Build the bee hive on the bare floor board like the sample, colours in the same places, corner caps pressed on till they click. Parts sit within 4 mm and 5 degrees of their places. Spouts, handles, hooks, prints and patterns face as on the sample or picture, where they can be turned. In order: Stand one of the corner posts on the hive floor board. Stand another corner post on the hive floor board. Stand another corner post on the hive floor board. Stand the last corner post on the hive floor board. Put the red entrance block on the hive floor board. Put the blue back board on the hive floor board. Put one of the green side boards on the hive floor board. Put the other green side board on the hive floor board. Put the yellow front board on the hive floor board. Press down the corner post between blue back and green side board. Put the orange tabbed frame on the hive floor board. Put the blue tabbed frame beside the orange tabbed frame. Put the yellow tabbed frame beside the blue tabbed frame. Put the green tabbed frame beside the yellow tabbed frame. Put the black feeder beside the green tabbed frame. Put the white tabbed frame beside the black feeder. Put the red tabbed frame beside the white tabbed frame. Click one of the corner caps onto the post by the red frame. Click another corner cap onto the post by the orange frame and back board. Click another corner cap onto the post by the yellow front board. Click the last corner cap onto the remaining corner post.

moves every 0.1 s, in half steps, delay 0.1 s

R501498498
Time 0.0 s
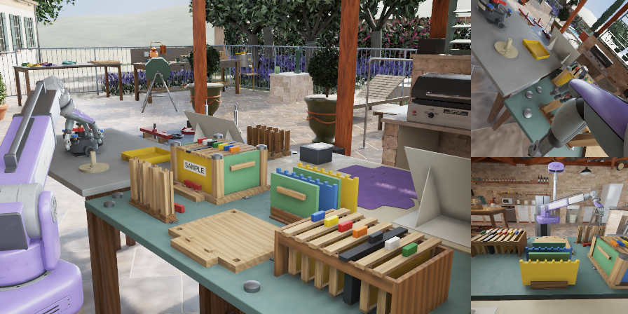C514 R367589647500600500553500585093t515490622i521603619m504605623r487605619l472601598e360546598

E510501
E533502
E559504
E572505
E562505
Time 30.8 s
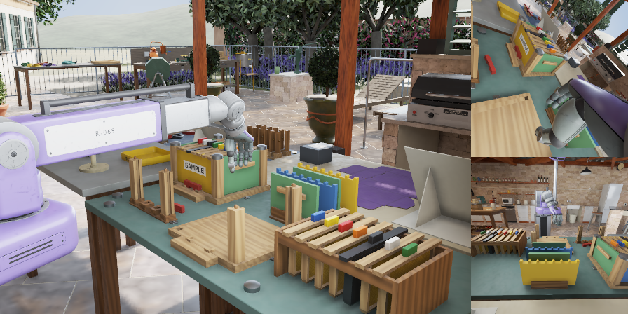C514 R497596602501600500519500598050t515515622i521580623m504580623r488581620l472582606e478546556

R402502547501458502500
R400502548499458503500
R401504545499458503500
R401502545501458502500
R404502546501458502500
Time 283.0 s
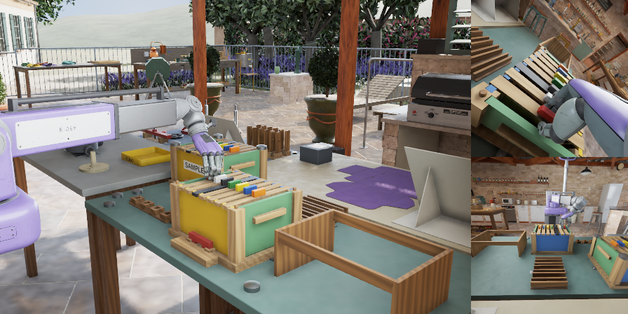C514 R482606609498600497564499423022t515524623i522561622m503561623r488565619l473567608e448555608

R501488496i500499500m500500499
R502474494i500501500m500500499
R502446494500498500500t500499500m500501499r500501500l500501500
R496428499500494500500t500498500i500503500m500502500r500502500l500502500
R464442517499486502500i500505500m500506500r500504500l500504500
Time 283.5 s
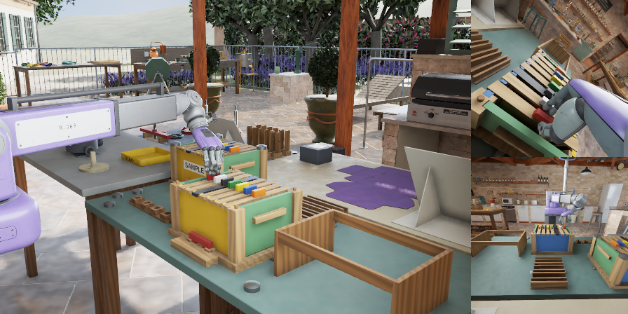C514 R483600608498600497565499424023t515524623i522562623m503562623r488566619l473568608e448551608

R430476535499480502500t500496499i499509500m500510500r500507500l500506500
R409512548499478502500t500494499i499511500m500512500r500509500l500508500
R402530553499480502500t501491499i499512500m501512500r500510500l500510499
R402540553500482503500t501490500i499512500m501512500r500511500l500511498
R402542553500482503500t500493500r500507500l500507498
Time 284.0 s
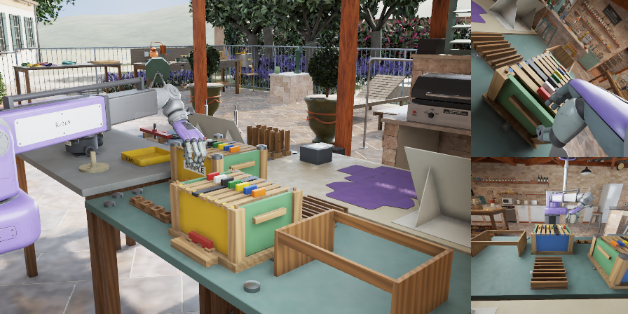C514 R465598618498600496576499435045t515516622i521576623m504577623r487578620l473579607e433548612

R400544552500482503500t500498500i500505500m500504500l500504499
R400542552499482502500t500501500
R400542552499480502500
R403542551500480503500
R403542551500482503500
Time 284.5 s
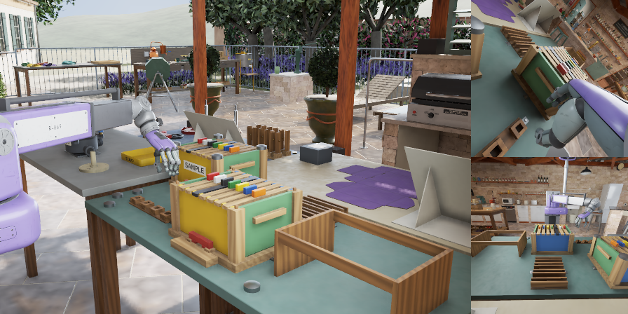C514 R440609631498600494585499448055t515513622i521582623m504582623r487583620l472585606e410557621

R403542551500482503500
R402542553499482502500
R402540553499482502500
R402542553499482502500
R400542552500480503500
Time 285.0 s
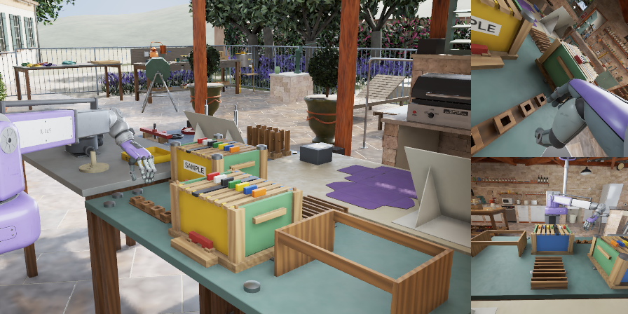C514 R416620645498600492592499461055t515513622i521582623m504582623r487583620l472585606e389566630

R400542552500480503500
R403540551499482502500
R410538549499484502500
R417536545499484502500
R429530537499486502500
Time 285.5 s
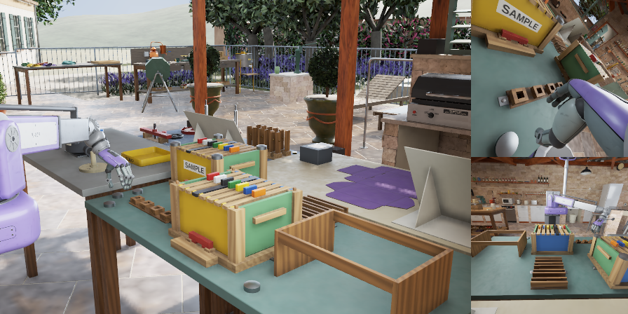C514 R393631658498600491597499476055t515513622i521582623m504582623r487583620l472585606e367575640

R444522528499488502500
R462514520500492503500
R477508512
R488504505502498501500
hold
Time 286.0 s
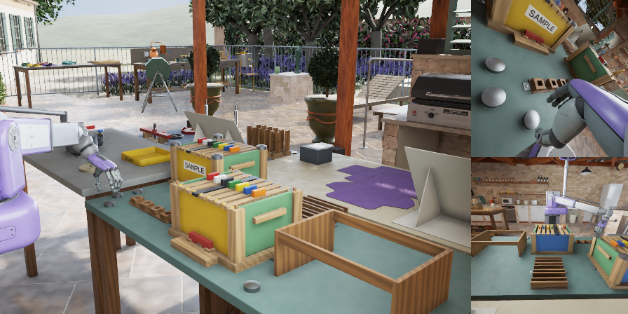C514 R382635664498599490599500483055t515513622i521582623m504582623r487583620l472585606e356580645

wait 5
R501498498
hold
hold
R502508501
R500518503
R500534503
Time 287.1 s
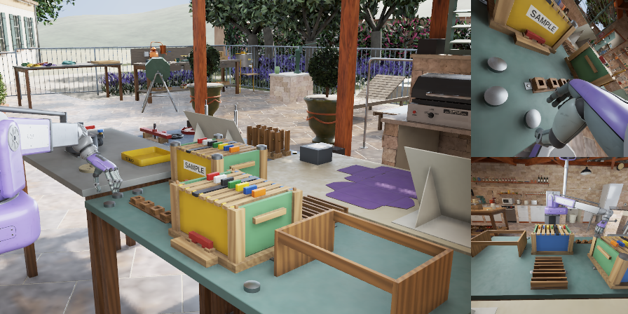C514 R382636664498599490599500483055t515513622i521582623m504582623r487583620l472585606e356581645

R499542502
R500542500
R501534498
R501524498500500500500
R501516498
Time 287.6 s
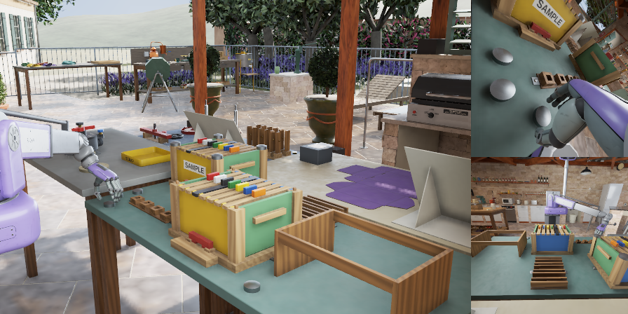C514 R382645665498599490599500483055t515513622i521582623m504582623r487583620l472585606e356589646

R500510497
R500502497
hold
hold
Rt500515500i500494501m500493501
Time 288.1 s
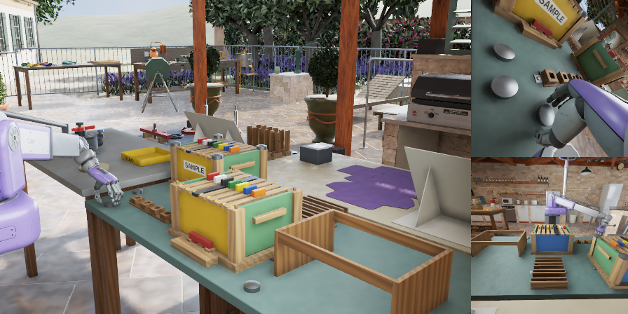C514 R382648665498599490599500483055t515513622i521582623m504582623r487583620l472585606e356591646

Rt500518500i501495501m499494501
Ri500495501m500494501
Ri500490500m500493500
Rt500509498i499489500
Rt499509498m500492499
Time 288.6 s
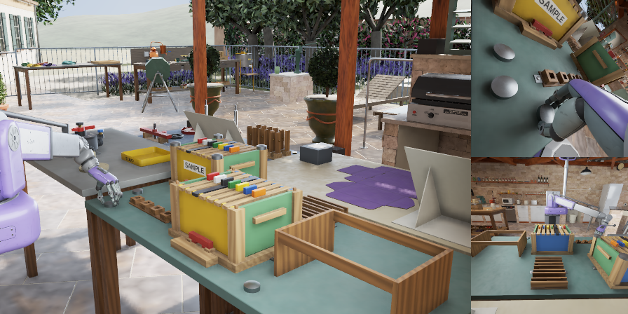C514 R382648665498599490599500483036t515525623i522576624m504576624r487583620l472585606e356591646

Rt499511497
Rt500514497
Rt500516497i500494500
Rt501518496
hold
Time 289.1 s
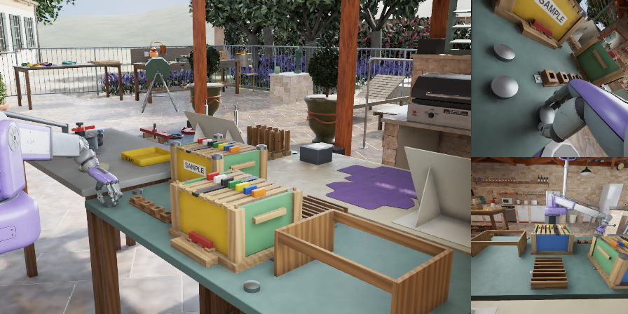C514 R382648665498599490599500483035t513524623i522574624m503575625r487583620l472585606e356591646

hold
R503488497
R505472497
R521450494500498500500
R539436489500496500500
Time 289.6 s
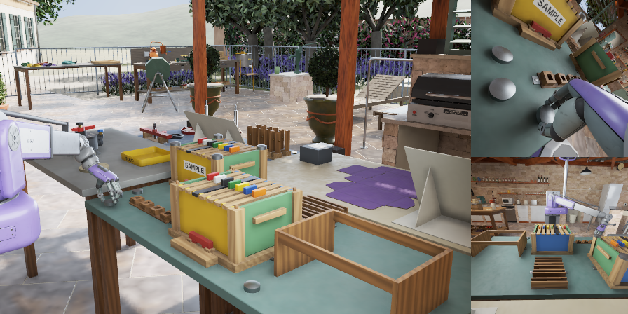C514 R382645664498599490599500484035t513525623i522574624m503576625r487583620l472585606e356589646

R567432481500494500500
R589438473500492500500
R604444471500490500500
R608452469500490500500
R611454469501492498500
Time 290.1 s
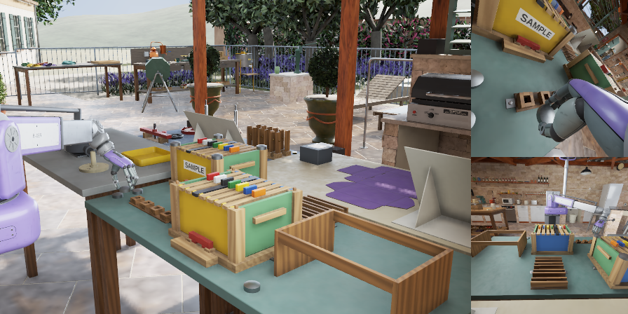C514 R401631659498599489599501490035t513525623i522574624m503576625r487583620l472585606e370577640

R611454469501492498500
R608454469500490497500
R610454467498490499500
R610454467500490500500
R610454467500492500500
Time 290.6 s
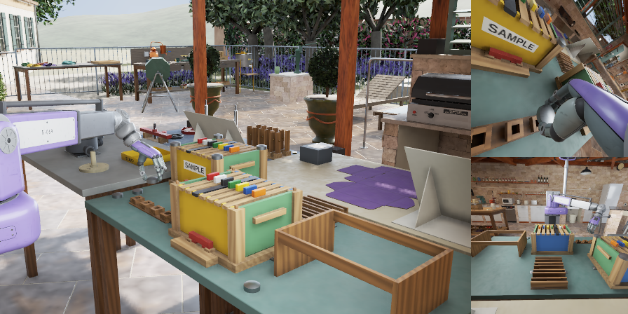C514 R428620652499599489600500498035t513525623i522574624m503576625r487583620l472585606e392567631

R607454468501492498500
R608454469501490498500
R610454467501490498500
R610454467501490498500
R608454469501492498500
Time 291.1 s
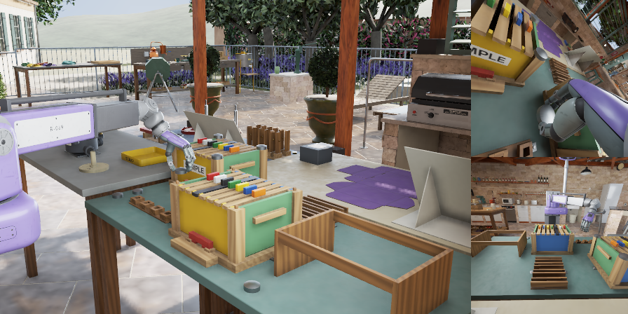C514 R454609645500599489600501506035t513525623i522574624m503576625r487583620l472585606e415558622

R608454469501492498500
R607454468500490497500
R605456466498490499500
R600456470500492500500
R592462473501492498500
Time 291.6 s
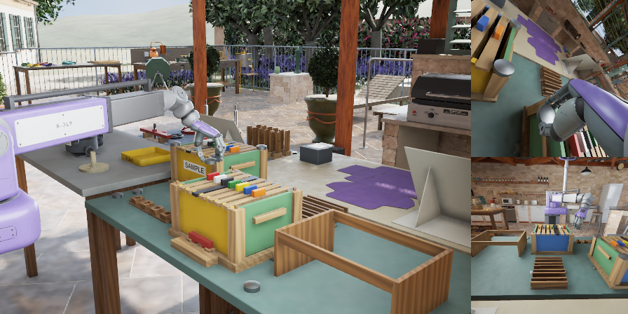C514 R480599638501599489599501513035t513525623i522574624m503576625r487583620l472585606e437549615

R575466477501494498500
R559474480501494498500
R543480484
R528486489
R514490493
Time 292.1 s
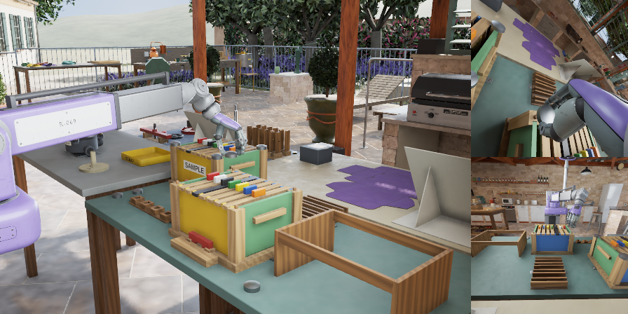C514 R496593634502599490598500518035t513525623i522574624m503576625r487583620l472585606e453543610

hold
hold
R500498497
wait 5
R498496496
hold
hold
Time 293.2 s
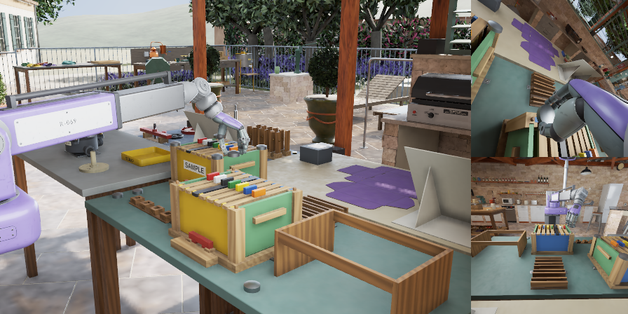C514 R497592633502599490598500518035t513525623i522574624m503576625r487583620l472585606e454543609

hold
R500512497500498503500
R500528497
R500540497502500504500
R500542497502500504500
R500538497
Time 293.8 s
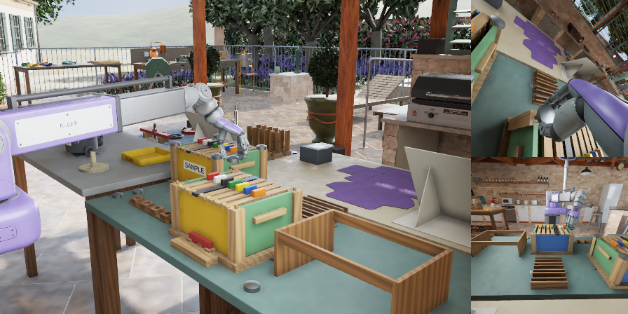C514 R497598633500600490598502518035t513525623i522574624m503576625r487583620l472585606e455546609

R498530496
R498522496
R498516496
R500508497
hold
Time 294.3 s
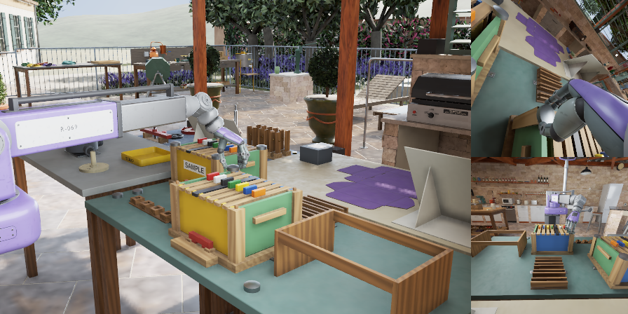C514 R497605633499600491598503519035t513525623i522575624m503576625r487583620l472585606e456553609

hold
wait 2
Rt503484500i500503500m500508500
Rt506478500i500508500m500507500
Rt509479500i499508500
Rt501491499i499507499m500503499
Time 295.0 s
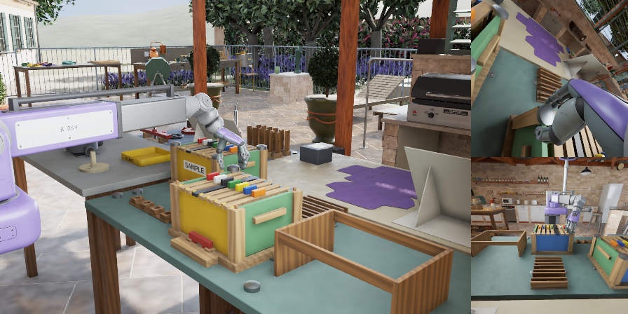C514 R497605633499600491598503519055t517510624i522580624m503582625r487583620l472585606e456553609

Rt497502499m501501499
Rt495506499i500503500m501500499
Rt497506499i500503500
Ri500503499
Rm500500499
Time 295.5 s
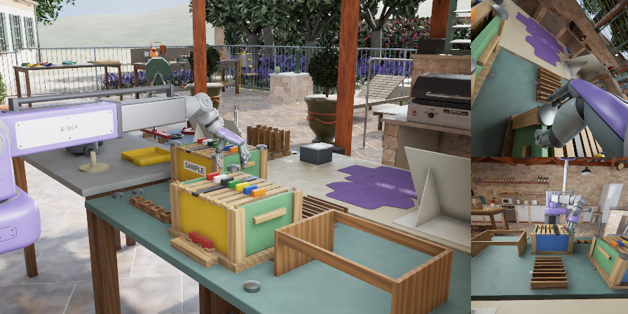C514 R497605633499600491598503519058t515511622i521587623m504583624r487583620l472585606e456553609

Ri500502500
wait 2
R500488497
R497478497
R488468495503500500500
R478468492508500499500
R466478487511500499500
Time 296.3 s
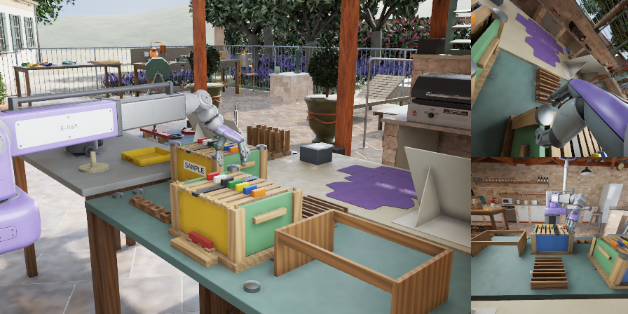C514 R496602633499600491598503519058t515512622i521588623m504583623r487583620l472585606e455550609

R461490485513500498500
R465500489510500498500
R478506492
R491518495503500500500
R498528496
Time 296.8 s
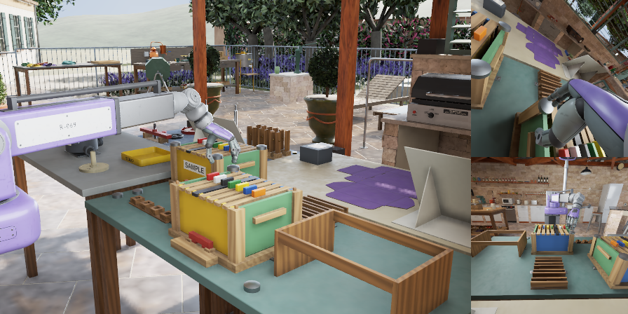C514 R489600632500600499598500519058t515512622i521588623m504583623r487583620l472585606e447549603

R500536497
R500540497
R500538497i500503500m500498502
R500536497499502507500m499495502
hold
